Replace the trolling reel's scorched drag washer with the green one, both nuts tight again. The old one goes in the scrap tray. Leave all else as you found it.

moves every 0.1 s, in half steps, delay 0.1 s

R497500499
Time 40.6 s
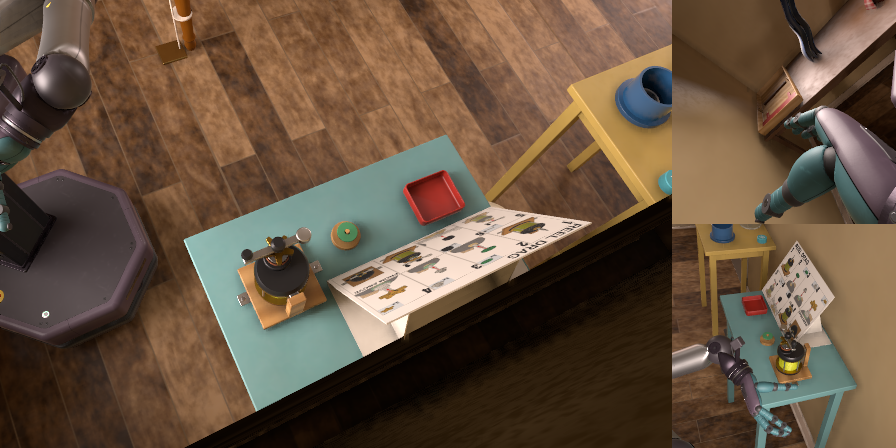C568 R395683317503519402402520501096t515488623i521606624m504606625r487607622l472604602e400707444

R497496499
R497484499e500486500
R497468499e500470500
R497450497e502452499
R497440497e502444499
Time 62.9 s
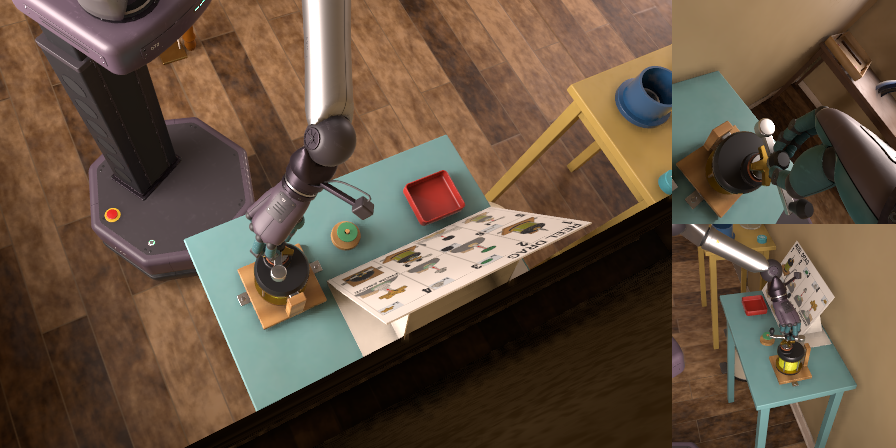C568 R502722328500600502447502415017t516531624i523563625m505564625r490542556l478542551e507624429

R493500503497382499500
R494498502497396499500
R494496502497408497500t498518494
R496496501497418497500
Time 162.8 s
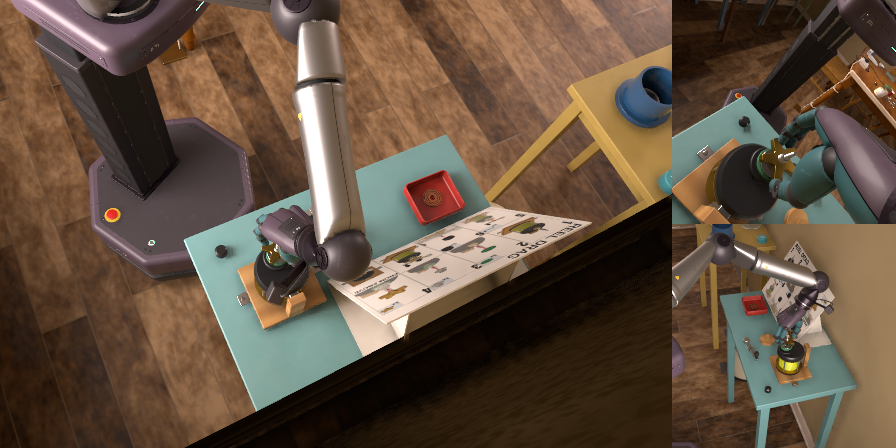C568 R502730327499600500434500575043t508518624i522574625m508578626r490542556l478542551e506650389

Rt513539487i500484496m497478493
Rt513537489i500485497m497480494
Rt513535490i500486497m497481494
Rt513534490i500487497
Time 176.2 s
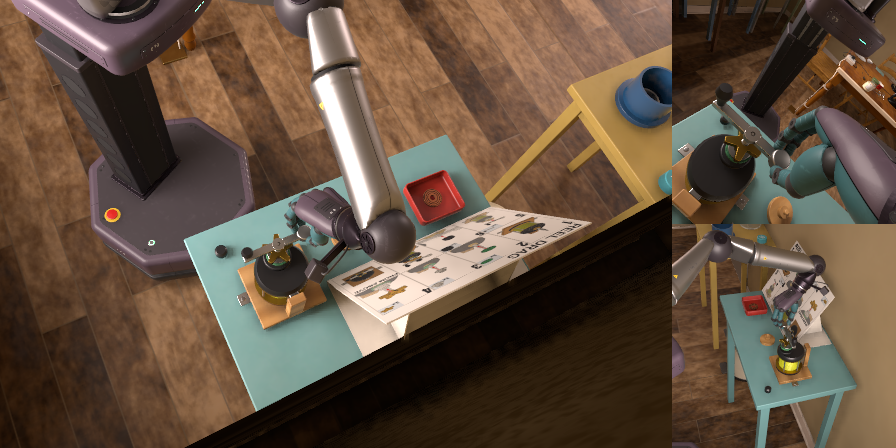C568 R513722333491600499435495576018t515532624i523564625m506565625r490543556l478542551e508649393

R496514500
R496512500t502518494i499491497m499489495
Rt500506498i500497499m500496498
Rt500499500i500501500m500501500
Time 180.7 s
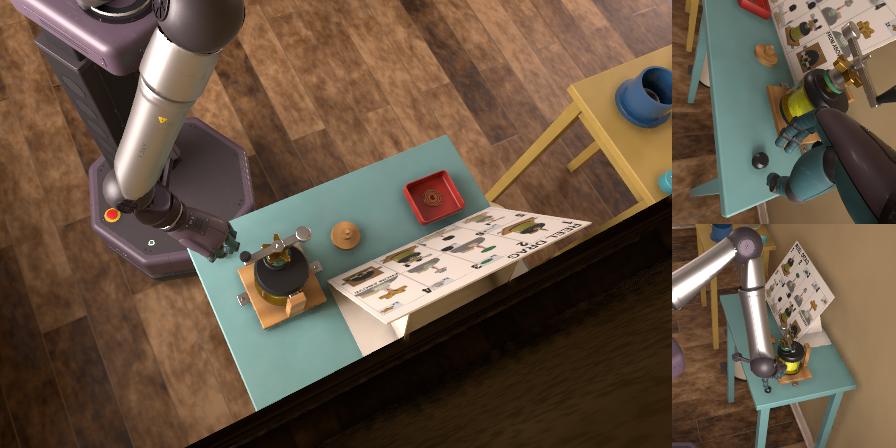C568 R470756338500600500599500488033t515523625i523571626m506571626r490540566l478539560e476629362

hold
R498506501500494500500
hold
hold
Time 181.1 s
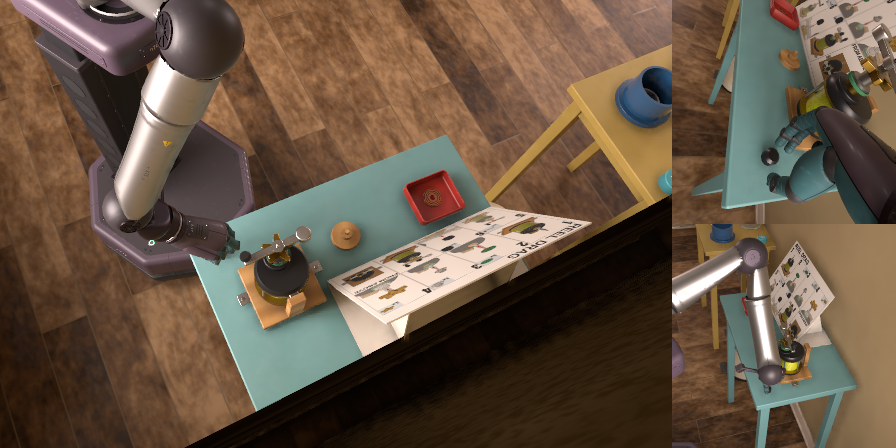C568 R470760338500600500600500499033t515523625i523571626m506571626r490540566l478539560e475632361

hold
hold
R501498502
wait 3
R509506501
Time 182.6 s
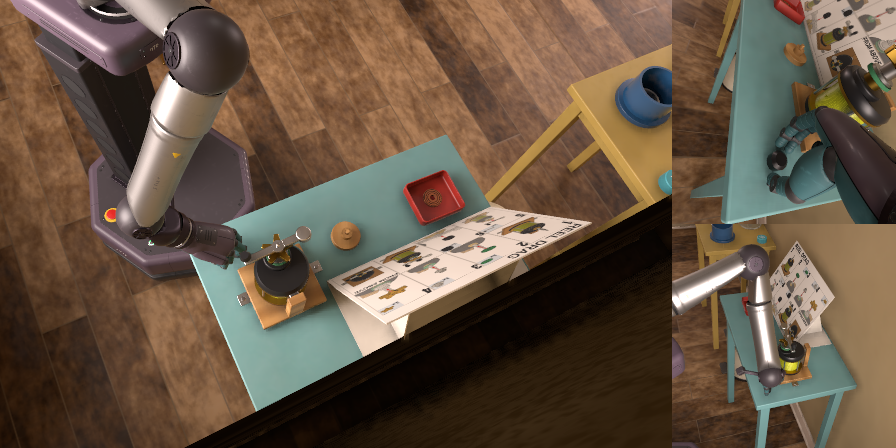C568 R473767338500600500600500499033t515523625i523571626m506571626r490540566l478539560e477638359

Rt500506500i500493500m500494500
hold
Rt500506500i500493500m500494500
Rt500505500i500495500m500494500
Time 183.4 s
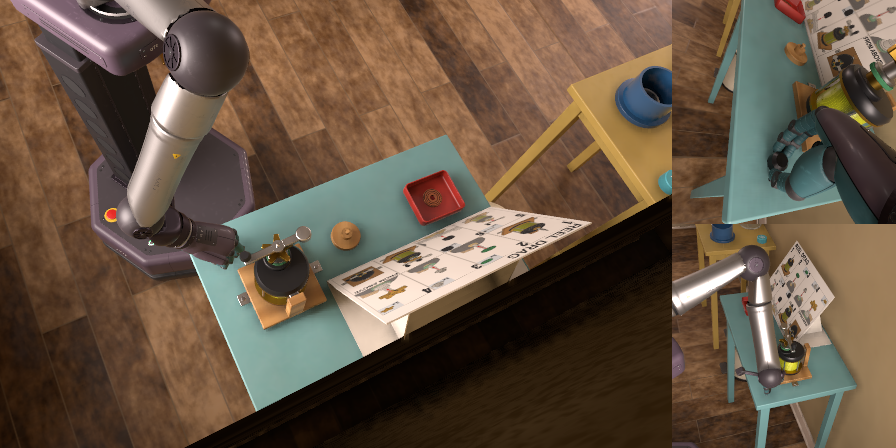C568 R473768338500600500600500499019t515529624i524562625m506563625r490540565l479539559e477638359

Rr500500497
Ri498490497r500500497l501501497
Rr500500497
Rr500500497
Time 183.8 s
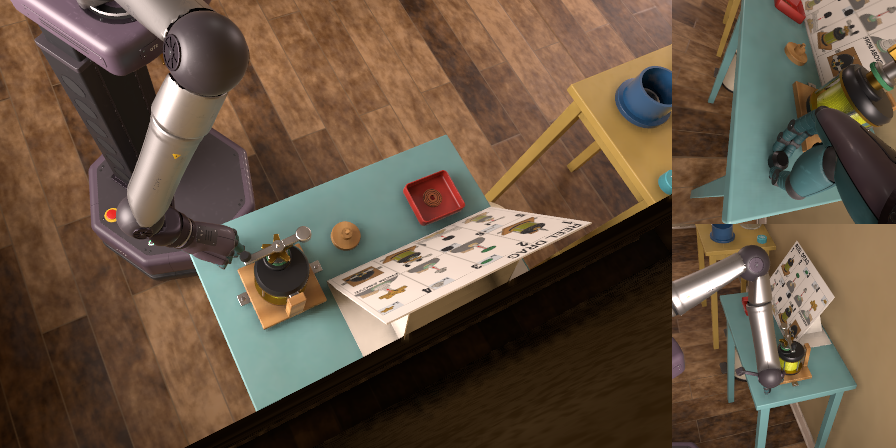C568 R473768338500600500600500499017t515530624i524562626m507563625r490540561l479540555e477638359

Rr500500497l500500498
hold
Rr500501497l500500498
R498496501
R498476501
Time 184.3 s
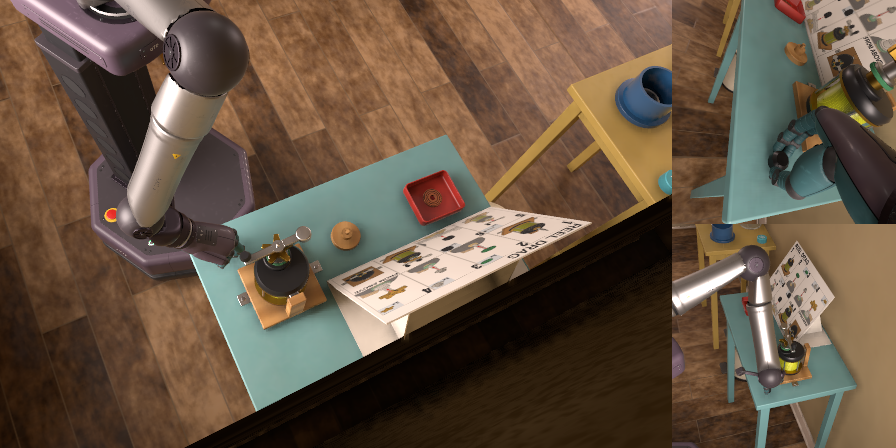C568 R473768338500600500600500499017t515530624i524562626m507563625r491540558l479540553e477638359

R498452501500498500500r499501499l500501499
R499432503500484500500
R501420502500464500500
R503410501500436500500r500502499l500501499
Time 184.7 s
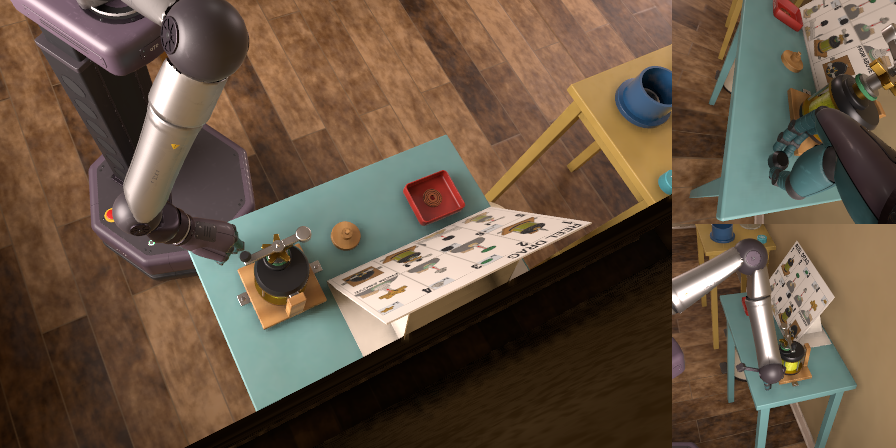C568 R473759338500600500600500506017t515530624i524562626m507563625r490541557l478541552e477631362

R506402498500410500500
R509390496500388500500
R513380495501372502500
R520374492501362502500
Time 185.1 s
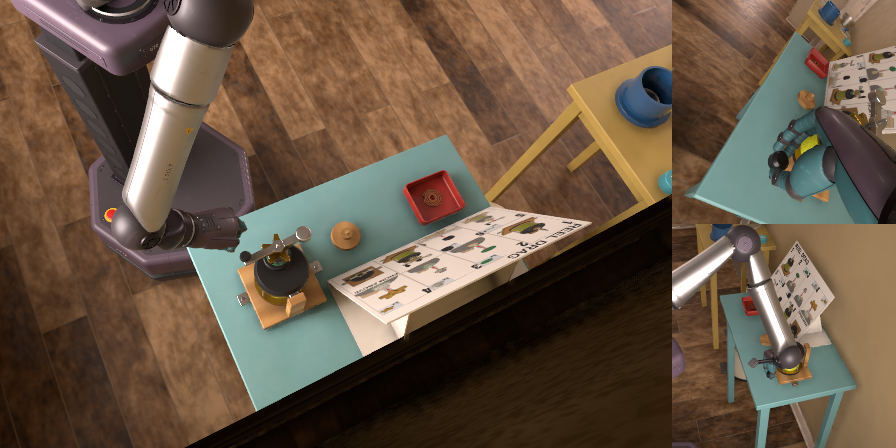C568 R475743338501600499582500557017t515530624i524562626m507563625r490543556l478542551e479623368

R527374492501358502500
R538376487501358502500
R549382483501358504500
R570398475500358504500
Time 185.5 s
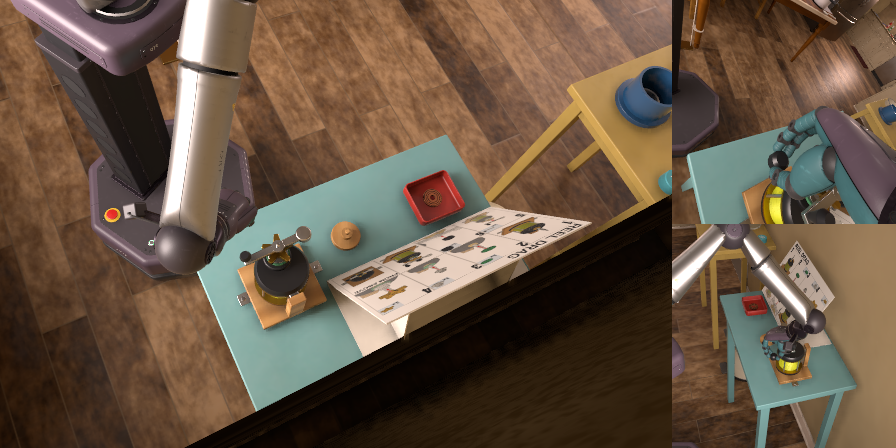C568 R480723336501600499519500598017t515530624i524562626m507563625r490543556l478542551e484618377

R586420468499358503500
R598452465501362502500e560538543
R598482465501372502500e575564548
R581512472501392502500e581580552
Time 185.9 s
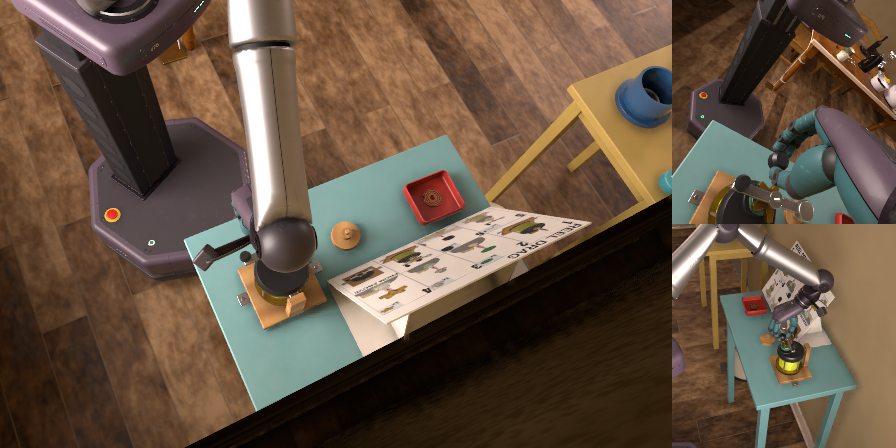C568 R494713330501600500447501585017t515530624i524562626m507563625r490543556l478542551e492621384

R560532483501414502500e572578551
R533530491500444500500e548554539
hold
hold
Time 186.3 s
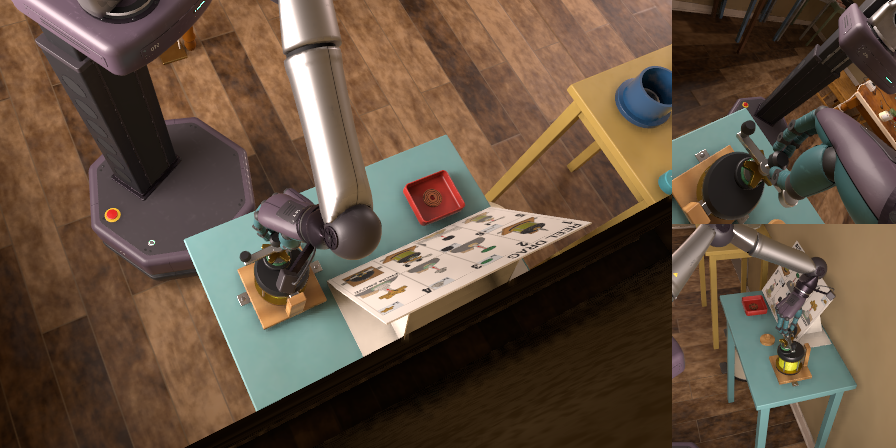C568 R502718328500600500419500559017t515530624i524562626m507563625r490543556l478542551e501631391

hold
hold
hold
R499502498
R499504496e506516500
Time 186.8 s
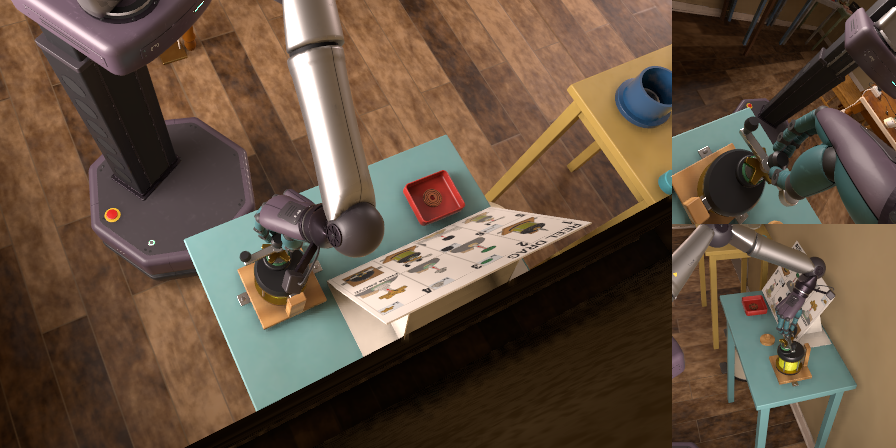C568 R502718328500600500418500557017t515530624i524562626m507563625r490543556l478542551e502631391

R498508494e510524503
R499512496e512526502
Re510522503
hold
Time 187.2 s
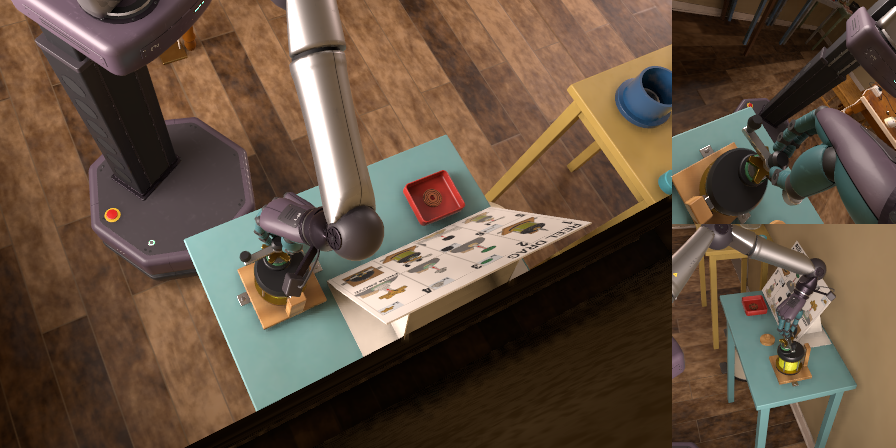C568 R502720327500600500418500557017t515530624i524562626m507563625r490543556l478542551e503635392

hold
hold
hold
hold
R500502500
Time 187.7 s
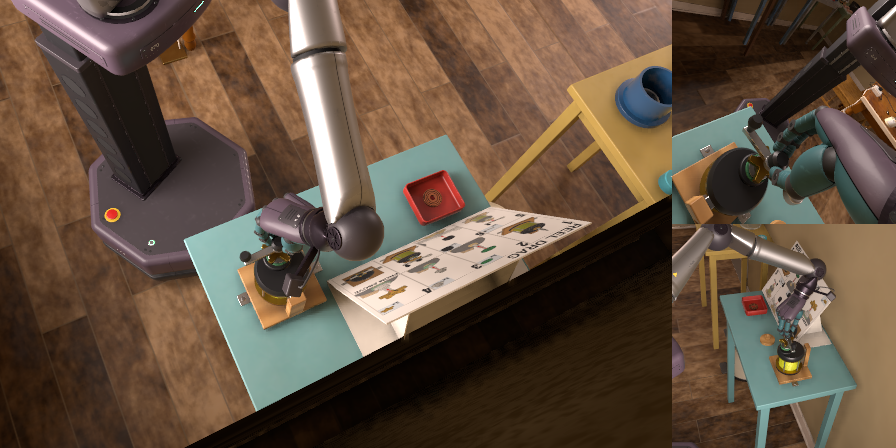C568 R502720327500600500418500557017t515530624i524562626m507563625r490543556l478542551e504635392

R498502501
R499502503
R497504503
R495504504
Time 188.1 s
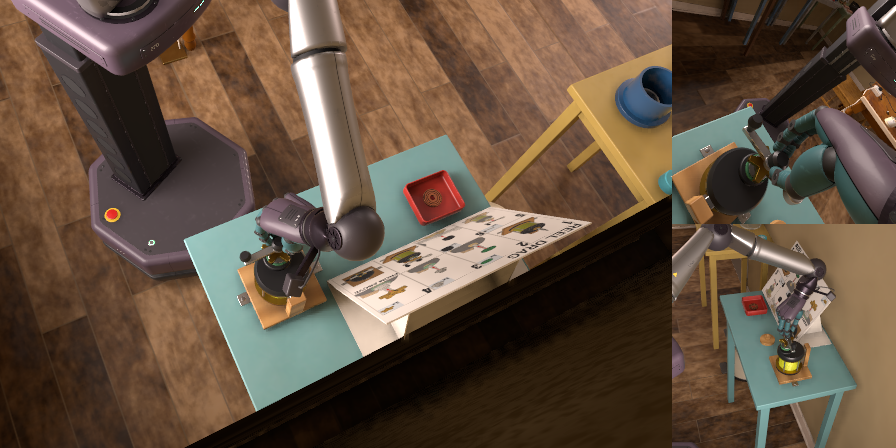C568 R502720327500600500418500557017t515530624i524562626m507563625r490543556l478542551e504635392

R494502502
R494502500500500500500
hold
R495504498
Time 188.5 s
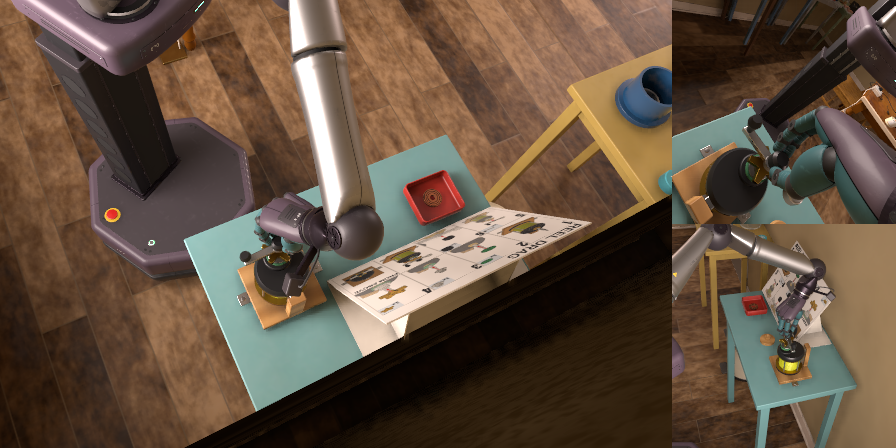C568 R502720327500600500418500557017t515530624i524562626m507563625r490543556l478542551e504635392

R497504497
R499504498
hold
R500504500
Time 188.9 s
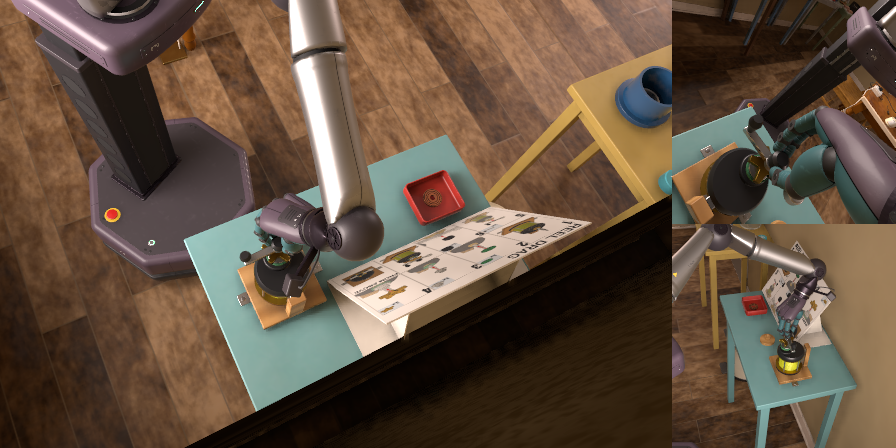C568 R502720327500600500418500557017t515530624i524562626m507563625r490543556l478542551e504635392

R498504501
hold
R496504501
hold
hold
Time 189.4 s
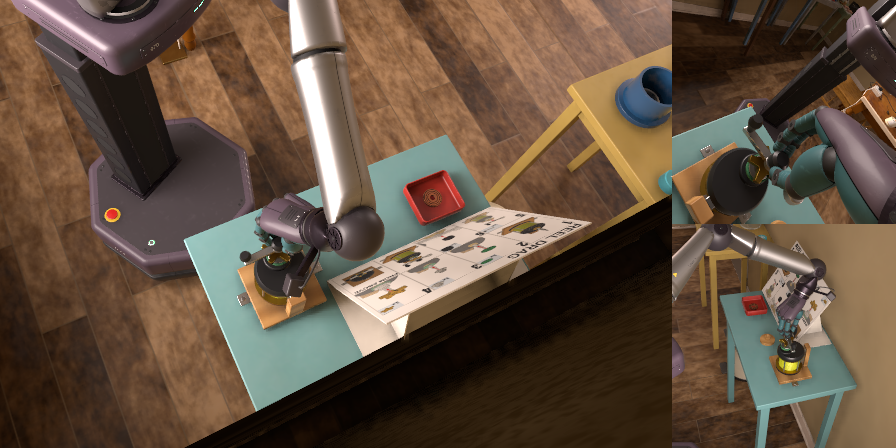C568 R502720327500600500418500557017t515530624i524562626m507563625r490543556l478542551e504635392

hold
R500502500
hold
R501504502
R500504504
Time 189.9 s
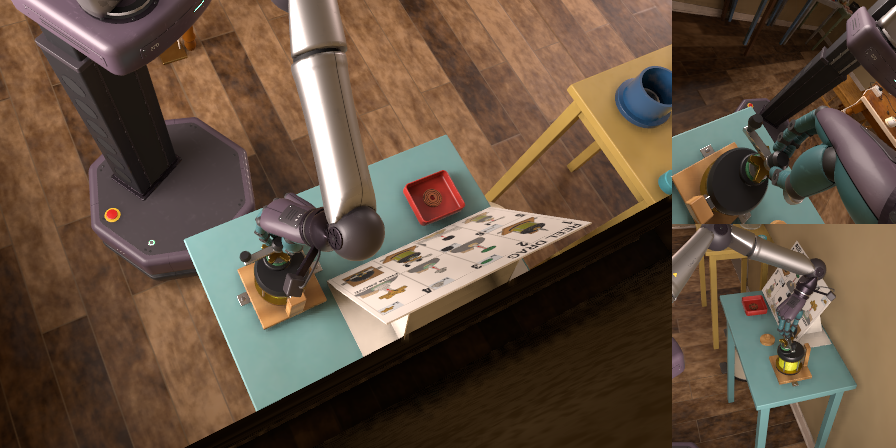C568 R502720327500600500418500557017t515530624i524562626m507563625r490543556l478542551e504635392

R498504505
R495504504
R493504503
R492504501
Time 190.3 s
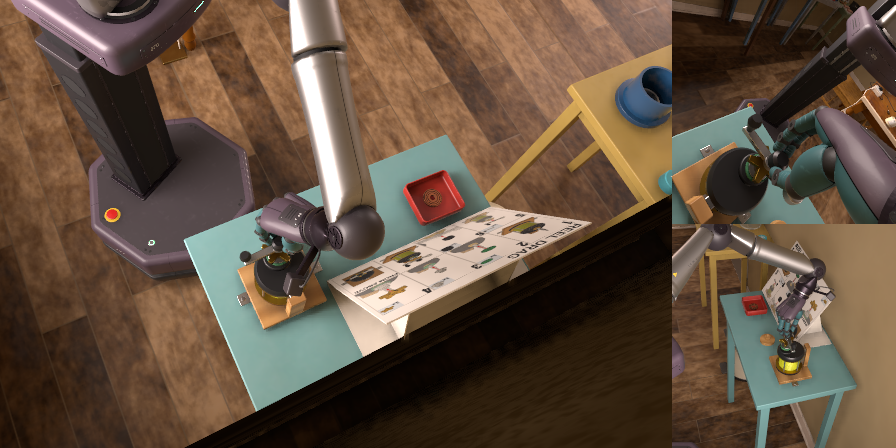C568 R502720327500600500418500557017t515530624i524562626m507563625r490543556l478542551e504635392

R493504498
R496502495
hold
R500498496
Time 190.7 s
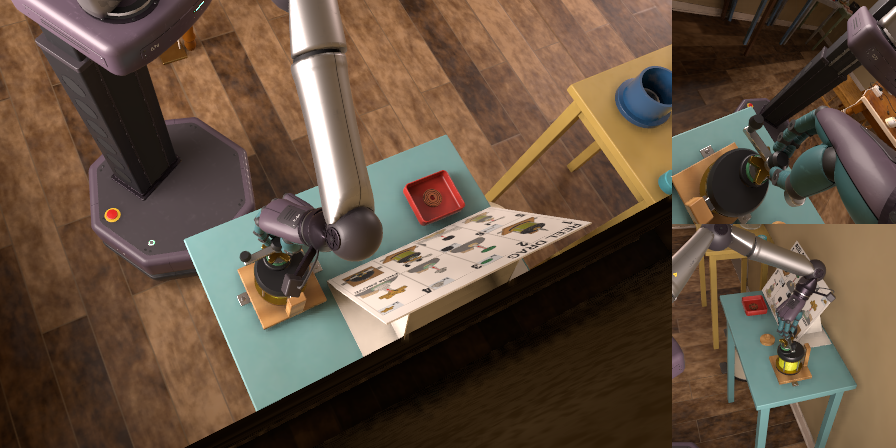C568 R502720327500600500418500557017t514530624i524562626m507563625r490543556l478542551e504636392

R503498497t504518494
R504498499
R501498502
R498498501i498488496
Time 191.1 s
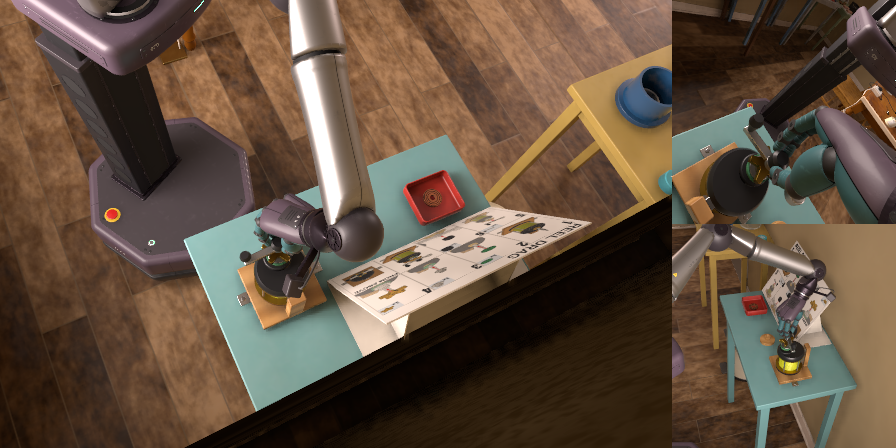C568 R502720327500600500418500557017t515531624i524563626m507564625r490543556l478542551e504636392

hold
hold
R497502499
R497506499500508500500
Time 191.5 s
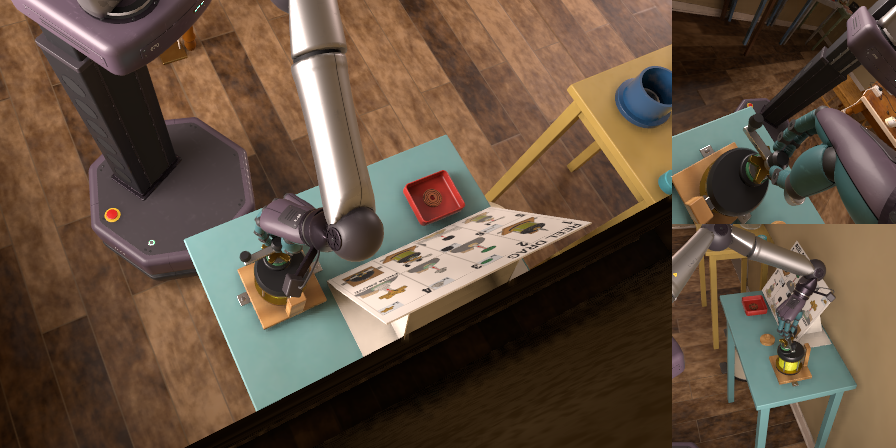C568 R502720327500600500418500557017t516531624i524563626m507564625r490543556l478542551e504636392

R496508500500546500500
R496506500500590500500
R496502500499624498500
R495498498499640498500
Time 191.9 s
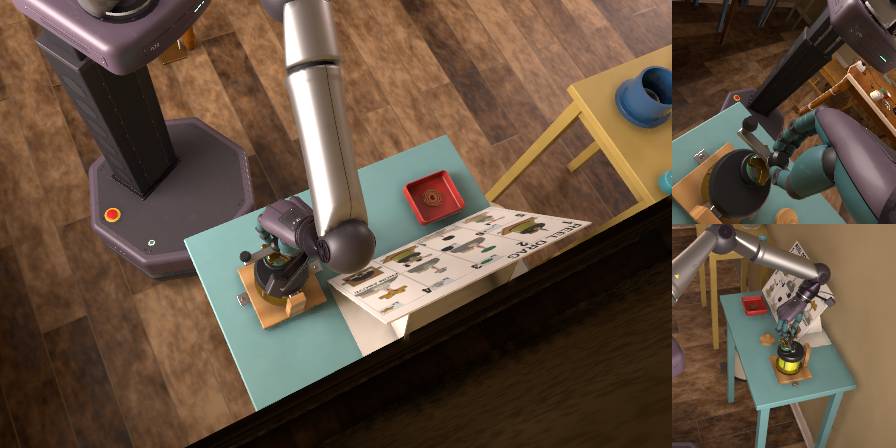C568 R502722327500600499444500583017t515531624i524562626m507564625r490543556l478542551e501637385

R496498500501646497500
R496498500502650499500
R496498500502652499500
R496498500501652497500
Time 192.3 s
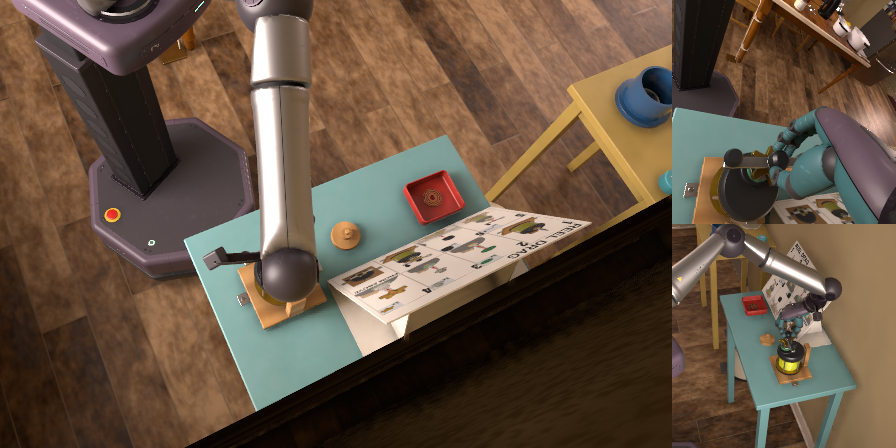C568 R502722327499600500520501598017t515531624i524562626m507564625r490543556l478542551e495633379

R496498501499652498500
R496498501499652498500
R496498501499652498500
R496498501499652498500
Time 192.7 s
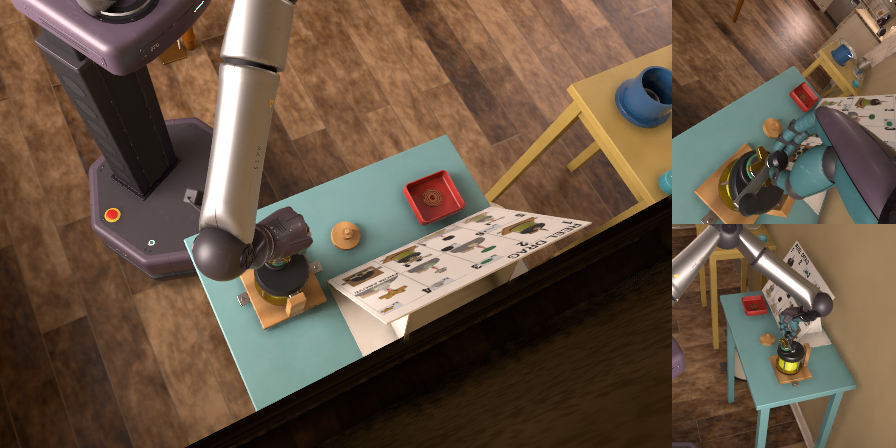C568 R502722328499600500586501551017t516530624i524562626m507563625r490543556l478542551e493623384

R496498501499650498500
R499498503502650499500
R499498503502650499500
R499498503500650500500
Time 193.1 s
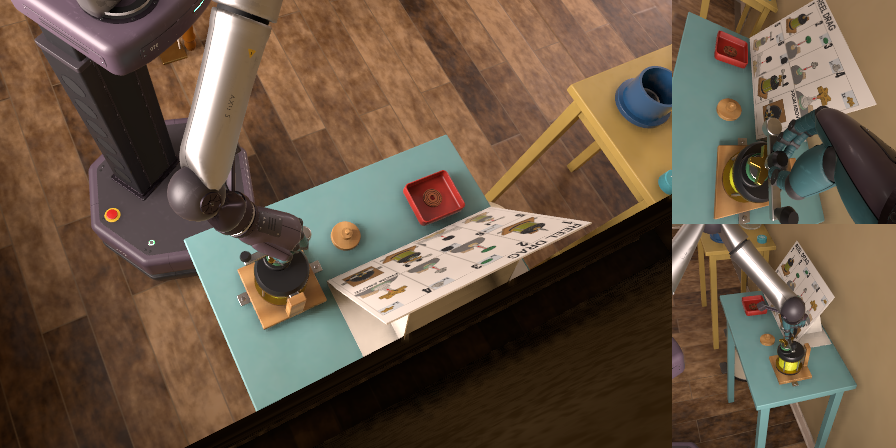C568 R502722328500600501596500472017t516530624i524562625m507562625r490543556l478542551e494614396

R497498503500648500500e519470619
R497498503498642501500
R497498503498614501500
R499498503498580501500
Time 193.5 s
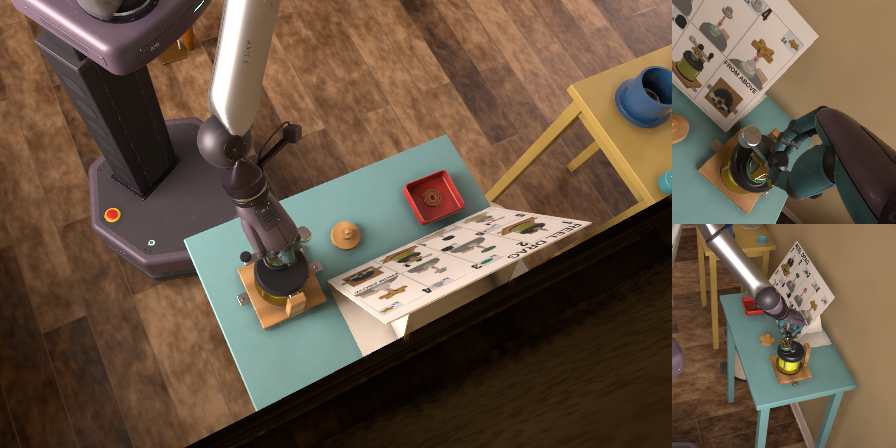C568 R502722328500600501549501413017t515530624i524562625m507563625r490543556l478542551e496609413

R499500503498554501500
R498500501500540500500
R495506504501536502500t501518494i498490496m499492497
R498502501501534502500
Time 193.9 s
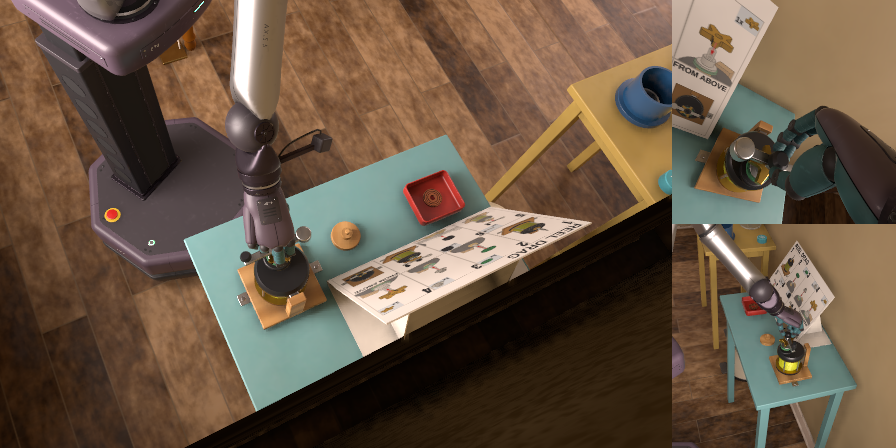C568 R502722328500600501522501402017t516530624i524562626m506563625r490543556l478542551e492604413

R500498500498532501500
R501494497498532501500
R500496496498550501500
R500496496500586500500e475502448
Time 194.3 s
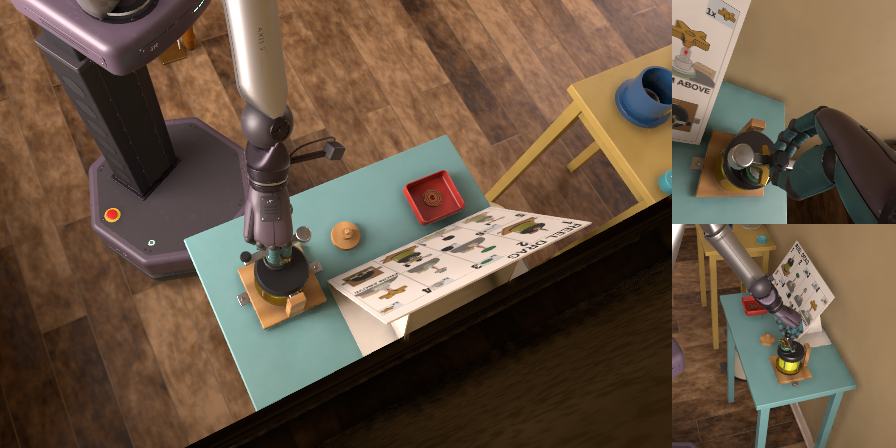C568 R502722328500600500502500400017t515530624i523562625m506563625r490543556l478542551e480597401

R500496496502618499500
R499498498502638499500
R500498500504646499500e535554454
R500498500504648499500
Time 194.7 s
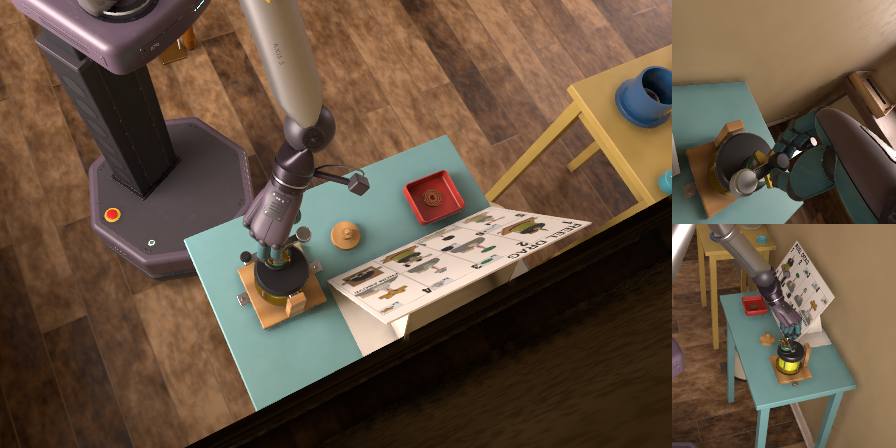C568 R502722327500600499438499421017t514529624i523561625m506562625r490543556l478542551e482601395

R500498500504648499500
R499498498502648499500t504520494i499492498e531580432
R499498498502648499500
R499498498502648499500
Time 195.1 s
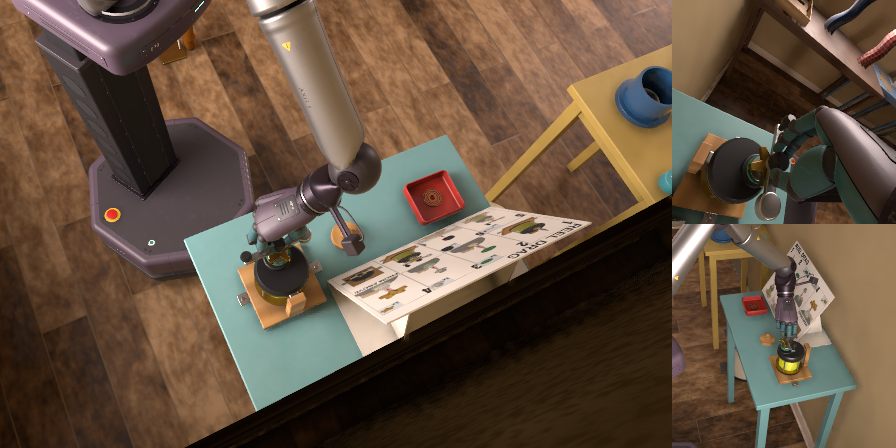C568 R502722327500600499400500491017t514529624i524561625m506562625r490543556l478542551e487613385

R497498497502648499500
R497498497502648499500
R497498497502634499500e492554447
R497498497502608499500e519550484
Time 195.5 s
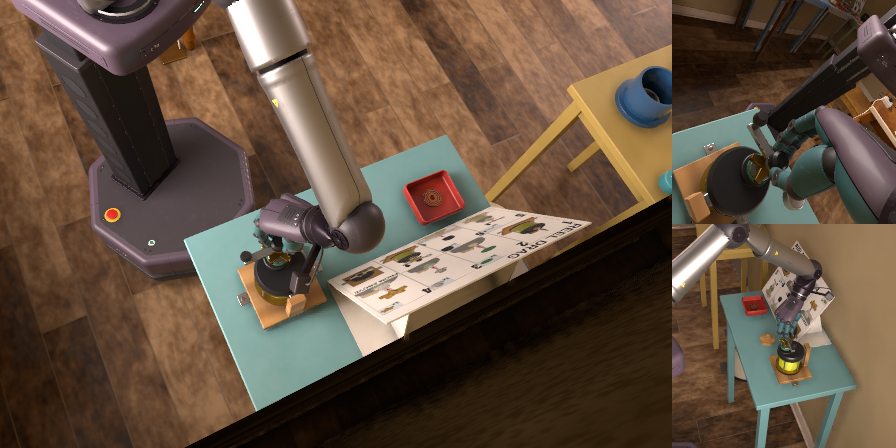C568 R502722327500600500425500566017t515530624i524561625m506562625r490543556l478542551e486622375

R497500497502584499500e548556518
R497500497500568500500e569570539
R497500497497560499500e579588548
R499498496497550499500t502511497i499495498m500496498e573596549
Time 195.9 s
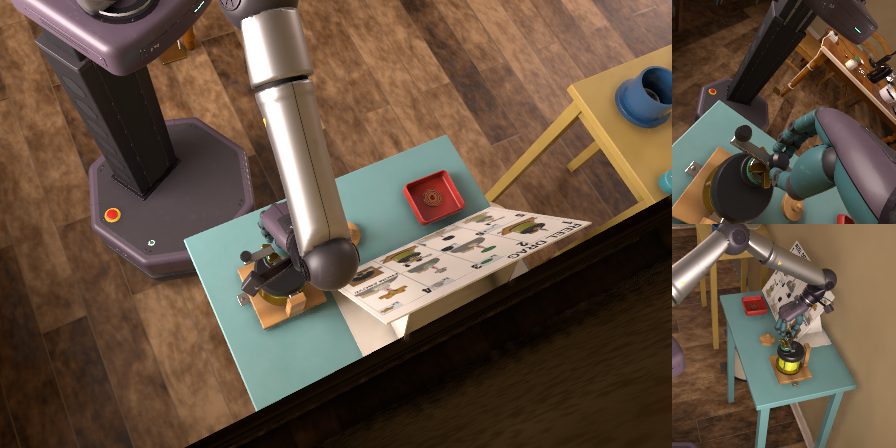C568 R502722328499600501459499591017t514529624i524561625m506562625r490543556l478542551e494632379

R499496496497534497500t501501500i500499500m500499500e553578535
R499496496497518499500t501498500i500502500m500502500
R499496496t501496500i500504500m500504500
Ri500504500
